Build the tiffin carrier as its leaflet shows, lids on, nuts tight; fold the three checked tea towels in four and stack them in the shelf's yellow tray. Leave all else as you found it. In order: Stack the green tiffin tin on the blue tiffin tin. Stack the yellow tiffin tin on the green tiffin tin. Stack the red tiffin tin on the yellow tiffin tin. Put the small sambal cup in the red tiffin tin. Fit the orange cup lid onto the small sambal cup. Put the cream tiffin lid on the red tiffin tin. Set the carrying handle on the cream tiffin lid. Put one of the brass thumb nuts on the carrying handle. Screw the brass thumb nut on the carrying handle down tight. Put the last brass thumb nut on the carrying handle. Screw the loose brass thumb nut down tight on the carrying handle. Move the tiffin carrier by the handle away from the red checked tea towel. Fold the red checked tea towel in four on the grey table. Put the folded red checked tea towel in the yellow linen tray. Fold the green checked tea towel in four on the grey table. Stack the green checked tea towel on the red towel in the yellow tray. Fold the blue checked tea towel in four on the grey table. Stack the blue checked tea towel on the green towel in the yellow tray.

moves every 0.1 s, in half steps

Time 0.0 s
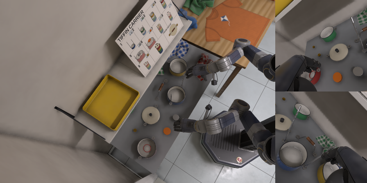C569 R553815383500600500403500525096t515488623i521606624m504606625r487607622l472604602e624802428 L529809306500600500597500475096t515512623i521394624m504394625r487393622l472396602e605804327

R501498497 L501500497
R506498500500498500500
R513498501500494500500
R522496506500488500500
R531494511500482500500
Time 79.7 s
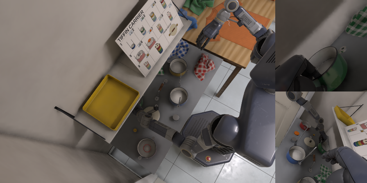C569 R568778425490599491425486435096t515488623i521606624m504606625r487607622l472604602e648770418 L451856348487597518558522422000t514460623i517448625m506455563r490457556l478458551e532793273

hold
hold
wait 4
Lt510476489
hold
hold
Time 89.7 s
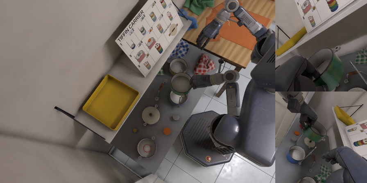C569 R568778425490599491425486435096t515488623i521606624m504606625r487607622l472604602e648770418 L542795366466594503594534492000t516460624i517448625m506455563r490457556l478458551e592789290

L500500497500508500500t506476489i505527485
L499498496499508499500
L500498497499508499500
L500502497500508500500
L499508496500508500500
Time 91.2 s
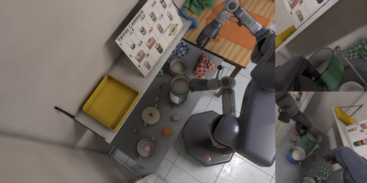C569 R568778425490599491425486435096t515488623i521606624m504606625r487607622l472604602e648770418 L542808366468595506593532483000t516460624i517448625m506455563r490457556l478458551e585793283

hold
L501504499
L501510499
L500512497
L500514497
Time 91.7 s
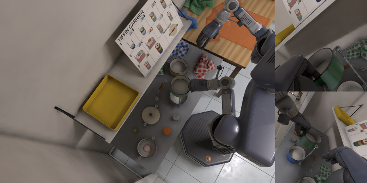C569 R568778425490599491425486435096t515488623i521606624m504606625r487607622l472604602e648770418 L542810366468595506593532483000t516460624i517448625m506455563r490457556l478458551e584793283

L500514497e486504496
L500512497
L502506496500502500500
hold
hold
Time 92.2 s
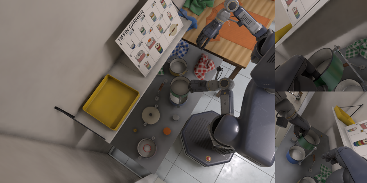C569 R568778425490599491425486435096t515488623i521606624m504606625r487607622l472604602e648770418 L542813366469595506593532482000t516460624i517448625m506455563r490457556l478458551e581794282

L500498497
L500500497
L500508497t505477489
L500518497
L502528496
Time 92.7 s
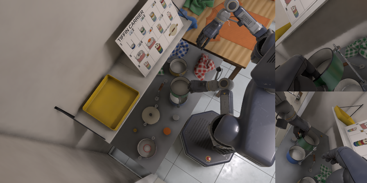C569 R568778425490599491425486435096t515488623i521606624m504606625r487607622l472604602e648770418 L542815367469595506593532482000t516460624i517448625m506455563r490457556l478458551e581794282

L502534496
L500544497
L500552497
L500556497
L501558499
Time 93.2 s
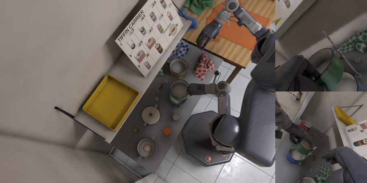C569 R568778425490599491425486435096t515488623i521606624m504606625r487607622l472604602e648770418 L542828367469595506593532482000t516460624i517448625m506455563r490457556l478458551e577795280

L502556496e487504501
L502552496e489504502
L500546497e497500503
L501538499e501498504
L500528497e501500504
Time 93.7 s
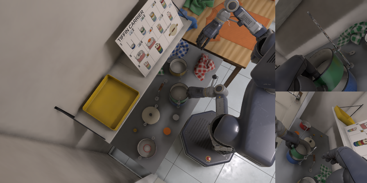C569 R568778425490599491425486435096t515488623i521606624m504606625r487607622l472604602e648770418 L542842366469595506593532482000t516460624i517448625m506455563r490457556l478458551e575796280

L500520497
L502514496
L503512497
L501510499
L500508497
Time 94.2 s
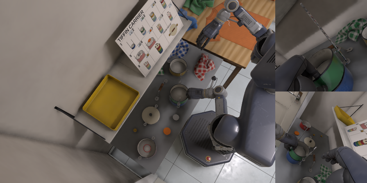C569 R568778425490599491425486435096t515488623i521606624m504606625r487607622l472604602e648770418 L542847367469595506593532482000t516460624i517448625m506455563r490457556l478458551e575796280

L500504497
L500500497
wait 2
L500500497
L500502497
hold
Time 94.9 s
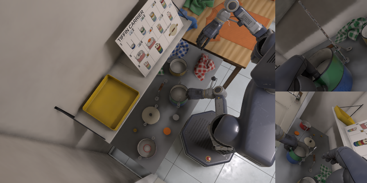C569 R568778425490599491425486435096t515488623i521606624m504606625r487607622l472604602e648770418 L542848367469595506593532482000t516460624i517448625m506455563r490457556l478458551e576796281

hold
L500502497t502488496i502515494
Lt500501500i500501500
Lt500502500i500499500
Lt500503500i500498500
Lt501503500i500497499
Lt500508500i499491499m500500502r500501502l500501501
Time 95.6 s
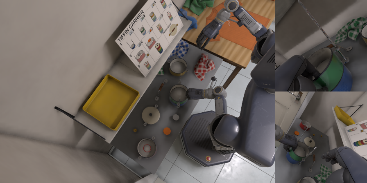C569 R568778425490599491425486435096t515488623i521606624m504606625r487607622l472604602e648770418 L541849367468595506593532482000t515464624i516445625m506455563r490457556l478458551e576796281

Lt500513500i499485500m500501505r500503504l501502505
Lt500510501i499488501m500501504r500501505l500501503
Lm500501506r500501503l501502505
Lt500502500m500500505r500499504l501501504
Lm500500505
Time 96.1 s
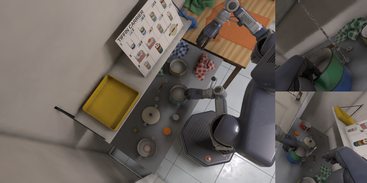C569 R568778425490599491425486435096t515488623i521606624m504606625r487607622l472604602e648770418 L542849367468595506593532482016t515475624i515431626m506457570r490459562l479461557e576796281

Lm500499505r500499503l500500502
L500500497r500500502l500500502
Lm499499504
Lm499500503r500501501
Lr500501501
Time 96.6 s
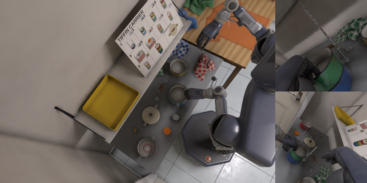C569 R568778425490599491425486435096t515488623i521606624m504606625r487607622l472604602e647770418 L542848367468595506593532482017t515475624i515431626m506456575r490459565l479461560e576796281

Lm500500502
Lr500501501
Ri499500500m500493500r500499500
Ri497500500m500467494r500480501l501492504
Ri495500500m501444473r501448487l503463506 Lm500500499
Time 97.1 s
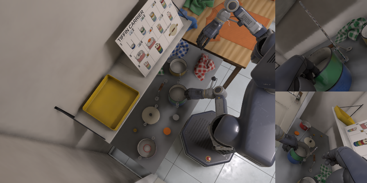C569 R568778425490599491425486435092t515488623i519606624m504585623r487595623l472600605e648770418 L542849367468595506593532482017t515475624i515431626m506456576r490460566l479461560e576796281

Ri495500500m502448457r502437457l507439486
Rm501471460r502457447l506445457
Rr502485460l504473453
Rm501498491r501498486l501496471
Rm501500494r500500498l500501493 Lm501501499
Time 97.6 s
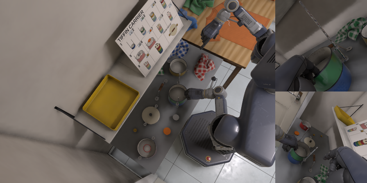C569 R568778425490599491425486435072t515488623i515605624m506543578r490539569l479539562e648770418 L542849367468595506593532482017t515475624i515431626m506456575r490460566l479461560e576796281

Rr500500497l501500497
Rl500500498
Rr500500498
Rr500500499
Lm499500500
R500500497t500506502i500488502 L500494497i500499500
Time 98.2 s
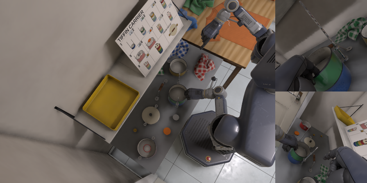C569 R568778425490599491425486435072t515488623i515605624m507544574r490540566l479539560e648770418 L542849366468595506593532482017t515475624i515431626m506457574r490460566l479461560e576796281

R499504499t500512502i500483502 L500484497
R499510499t500511501i500484501 L500468497t500501501
R496516498499502501500t500511500i500489500 L500452497
R494522500t500509500i500496500 L500436497t500502500i500498500
R493526501500502503500t500510500i500496500 L500422497e503500500
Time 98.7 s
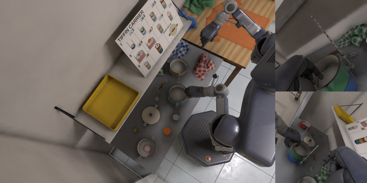C569 R567782425489599490425485436045t515505625i515585626m507544574r490540566l479539560e647772416 L542836367468595506593532482019t515477625i516429626m506457574r490460566l479461560e575796279

R491528502500504503500i500492500r500501499 L500414497t500502500i499498500e508498503
R490534504499504501500t500499500i500499500r500501500 L500412497e519494507
R490538504499504501500t500502500i500498500 L502410496t500502500i500498500e529492511
R490542504500504503500 L500410497i500498500e534490517
R488544505500504503500t500502500i500497500 L497412494t500502500i500498500e532488517
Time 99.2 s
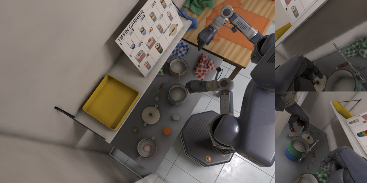C569 R564793427486598489423482439038t515510625i515581626m507544574r490541566l479539560e646777412 L542812366469595506593532482023t515479624i515427626m506457574r490460566l479461560e581794282

R488546505500506503500t500503500i500498500 L495414486500506500500e521492511
R486546505500506503500t500503500i500498500 L489426472499512499500e495502494
R486544505499504501500 L480452456497522497500
R487540504499504501500t500503500i500498500 L474476448497526497500
R490534501500504503500t500503500i500498500 L477484456500524497500
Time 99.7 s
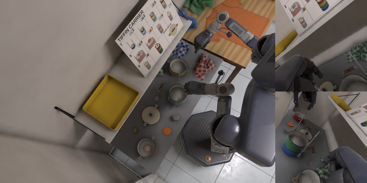C569 R560806429484598488420480443033t515513625i515578626m507544574r490541566l479539560e643781407 L537797357472596509589530466024t515480625i515426626m506457574r490460566l479461560e571797277

R493526501500504503500t500504499i500494499 L482486468500518497500e336508494
R494524503t501515497i501484497m500500498r500500497l500501498 L486488472499516499500e344490503
R494528505499504501500t500502500i500498500m499500500r500499500l501500500 L484488464497518497500e352472491
R491536505t500499501i500504501m500500501 L477486451497524497500e356452462
R488544505500504503500t499496501i499507501r500500501l500500501 L472484442496530496500e369434435
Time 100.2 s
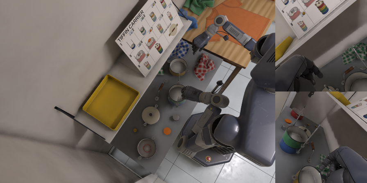C569 R557815431482598488419478446025t515519625i515574625m506544574r490540566l479539559e642783405 L532794348476596514581528448024t515480625i515426626m506457574r490460566l479461560e527791274

R486546502498506504500 L469484439496532496500e390418411
R487544504t500502500i500499500 L471484440496530496500
R488542505500504503500t500501500 L481490458496520496500
R493532504500504503500 L495496483
R499516501 L501498499500502500500
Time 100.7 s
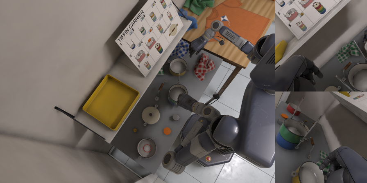C569 R554825432479597487417475449024t515520624i515574625m507544574r490540566l478539559e638786402 L526791338482597515571523433024t515480625i515426626m506457574r490460566l479461560e508773254

hold
hold
L500500497
hold
L499500499
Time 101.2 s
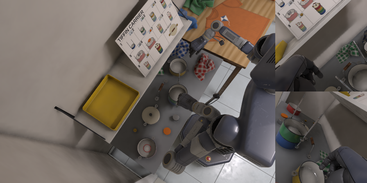C569 R554826432479597487417475449024t515520624i515574625m507544574r490540566l478539559e638786402 L526791338482597516571524433024t515480625i515426626m506457574r490460566l479461560e508773254

L494500503499500501500
L490500507497500503500e510510502
L487500509497500503500e517516501
L481500509496500501500e517518501
L475498509494502503500e520520501
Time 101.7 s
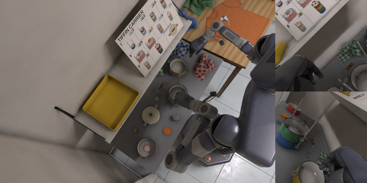C569 R554826432479597487417475449024t515520624i515574625m507544574r490540566l478539559e638786402 L522791340481597512570522432024t515480625i515426626m506457574r490460566l479461560e511776254

L470498511494502503500e525522504
L465500512493500504500e529524506
L460500512493500501500e534526507
L454498509492500500500e536528508
L447498504492502500500e539528511
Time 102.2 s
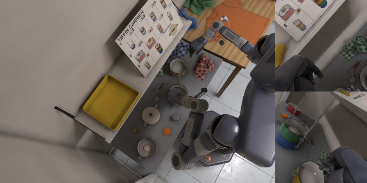C569 R554825433479597487417475449024t515520624i515574625m507544574r490540566l478539559e638786402 L511791344480598505569517430024t515480625i515426626m506457574r490460566l479461560e519783256

L443500500493502498500e542530511
L439502495495502497500e546530515
L435502488496502496500e549530518
L433504482497502494500e550530523
L432510472500502494500e554528524
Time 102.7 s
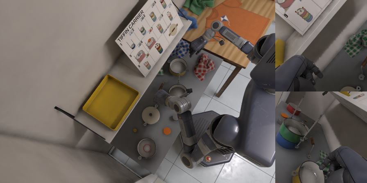C569 R554826432479597487417475449024t515520624i515574625m507544574r490540566l478539559e638786402 L493792341485599501568511428024t515480625i515426626m506457574r490460566l479461560e532791261

L433514464503502495500e555524526
L435516454505502493500e555522531
L438522446506502495500e555518534
L441528437509500498500e555516537
L449534428510498499500e553514538
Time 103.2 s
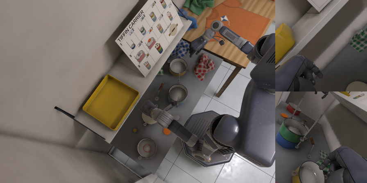C569 R554826433479597487417475449024t515520624i515574625m507544574r490540566l478539559e638786402 L476799328491599507568512428024t515480625i515426626m506457574r490460566l479461560e547796269

L457540423511496501500e552512540
L466544420513494502500e547508541
L475548415511494503500e545504541
L483550413510492505500
L495554413508490506500
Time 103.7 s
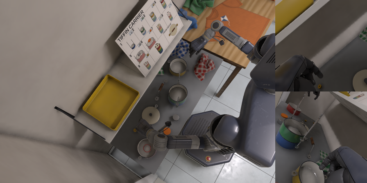C569 R554826432479597487417475449024t515520624i515574625m507544574r490540566l478539559e638786402 L468812306488598518572521434024t515480625i515426626m506457574r490460566l479461560e560798280

L503556414507486507500
L513554416505486509500
L520554420502486509500e529494533
L527552428501486507500e527494527
L530548435500486506500e523494525
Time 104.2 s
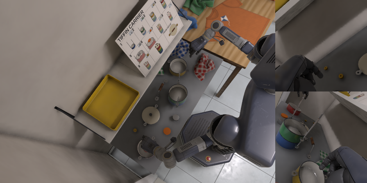C569 R554826432479597487417475449024t515520624i515574625m507544574r490540566l478539559e638786402 L472827285478596520579529445024t515480625i515426626m506457574r490460566l479461560e569797290

L533544438498484504500e520494525
L533540447498486504500e516492521
L531532456498488504500
L527526465499490501500
L521520473497494500500
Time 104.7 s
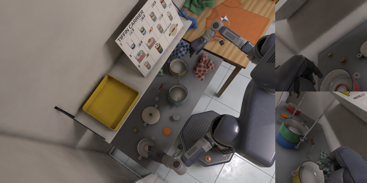C569 R554826432479597487417475449024t515520624i515574625m507544574r490540566l478539559e638786402 L480836272473595516583531454024t515480625i515426626m506457574r490460566l479461560e573795296

L515514481497496500500
L509506489
hold
hold
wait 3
L500500500
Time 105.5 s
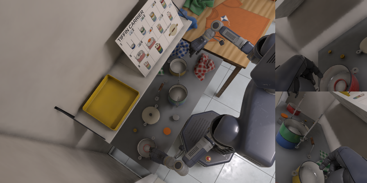C569 R554826432479597487417475449024t515520624i515574625m507544574r490540566l478539559e638786402 L481837271473595514584530455024t515480625i515426626m506457574r490460566l479461560e574795297

hold
hold
R496510501500502500500t500501500
R489522502499502501500
R483536505498504504500t500506499i500495499m500500499e490500507
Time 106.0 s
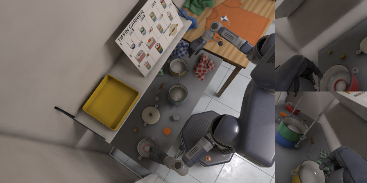C569 R552829433478597487417474451023t515521624i515573625m507544574r490540566l478539559e637787402 L481838271473595514584530455024t515480625i515426626m506457574r490460566l479461560e574795297

R478548506498506504500t500501500i499500500m499500500
R478554506500506503500t500506499i500494499m500500499r500500499l500500499
R476556506498504504500t500499500i500501500m500500501r500500501l501500500
R476556506498504504500
R478554506498506504500i500502501m500500501r500500501
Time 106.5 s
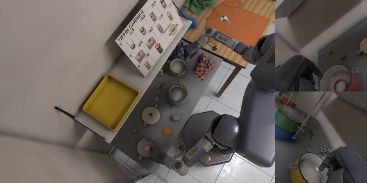C569 R545844435474595486416470455020t515523624i515572625m506544575r490540566l479539559e631787404 L481838271473595514584530455024t515480625i515426626m506457574r490460566l479461560e574795297

R484548503
R490542501
R496534501
R500528500501502501500
R501526499
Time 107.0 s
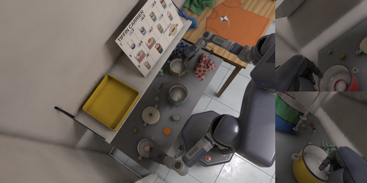C569 R543855436472595486415469457021t515522624i515572626m506544575r490540566l479539559e626788405 L481838271473595514584530455024t515480625i515426626m506457574r490460566l479461560e574795297

R500524497500500500500
R501522499
R501520499
hold
hold
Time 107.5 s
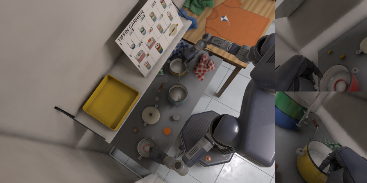C569 R543860436473595486415469457021t515522624i515572626m506544575r490540566l479539559e623788406 L481838271473595514584530455024t515480625i515426626m506457574r490460566l479461560e574795297

R501498499
hold
Rt500503501i500495500
Rt500504501i500494500
Rt500505500i500494499
Rt500506500i500494500
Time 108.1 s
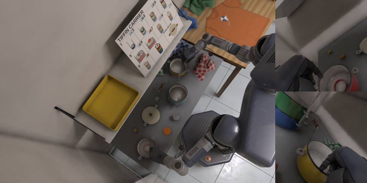C569 R543860436473595486415469457013t515527625i515566625m506544575r490540566l479539559e623788406 L481838271473595514584530455024t515480625i515426626m506457574r490460566l479461560e574795297

Rt500506500i500494500
Rt500505500
Rt500505500i501494500
Rt500505500i501494500
Rt500505500i501494500
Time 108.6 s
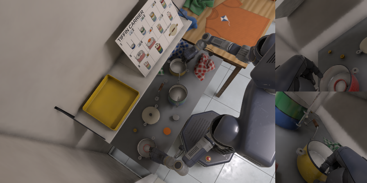C569 R543860436473595486415469457001t515534625i516557626m506544575r490540566l479539559e623788406 L481838271473595514584530455024t515480625i515426626m506457574r490460566l479461560e574795297

Rt500506500i501494500
Rt500506500i501494500
Rt500506499i500496499
Rt500506498i500492497m500500499r500500499
Rt502517493i503483493m500500497r500500497l500500498
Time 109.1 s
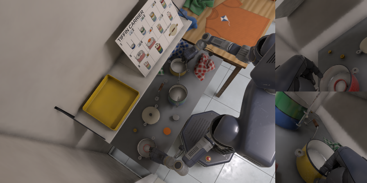C569 R543860436473595486415469457000t515536625i517551626m506544574r490540566l479539559e623788406 L481838271473595514584530455024t515480625i515426626m506457574r490460566l479461560e574795297

Rt503529487i505476488
Rt504533485i504476487m500500497r500500497l500500497
Rt504535484i502475486m500500497r500500497
Rt507532486i505472486m500500497r500500497l501500498
Ri505471485m500500497r500500497l501501498
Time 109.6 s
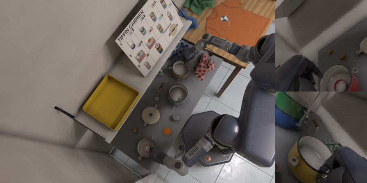C569 R543860436473595486415470457000t511541624i517551626m506544569r490540561l479539556e623788406 L481838271473595514584530455024t515480625i515426626m506457574r490460566l479461560e574795297

hold
Rt510531486m500500497r500500497l500500498
R501494499e503492506 L501496499
R501482499i505472485m500500497r500501497l500500498e503480506 L501482499e501484499
R501464499e501466501 L501466499e501468499
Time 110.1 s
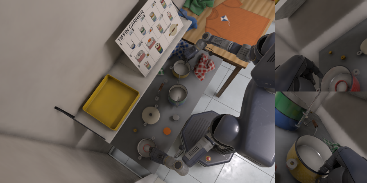C569 R543859436473595486415470457000t511540625i517550625m506544566r491540558l479540553e624786407 L481836271473595514584530455024t515480625i515426626m506457574r490460566l479461560e574793297

R500450497t511531485i505473486m500501497l500501498e501458499 L501454499e501458499
R502444496e504458499 L502448496e501456499
R503448497r499501499l500501499e503458500 L502452496e500458500
R501454499e500458500 L500458497e500458500
R500462497499500501500e497458503 L501466499e500458500
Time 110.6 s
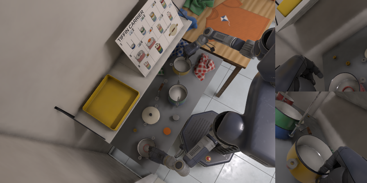C569 R543844436473595486415469457000t511540625i517550625m506545563r490542556l478541551e624774406 L481822271473595514584530455024t515480625i515426626m506457574r490460566l479461560e574782296

R500476497t512532485r500502499l500501500e493464504 L501478499e500464500
hold
hold
hold
Rt513532484
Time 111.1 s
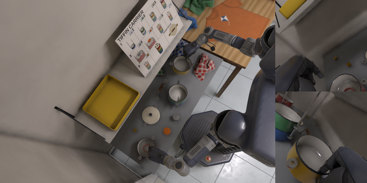C569 R543843436473595486415469457000t512540625i517550625m506545563r490543556l478542551e624770407 L481820271473595514584530455024t515480625i515426626m506457574r490460566l479461560e574777297

hold
hold
Re488508487
Re480514478
Rt514532484i505474486e479514476
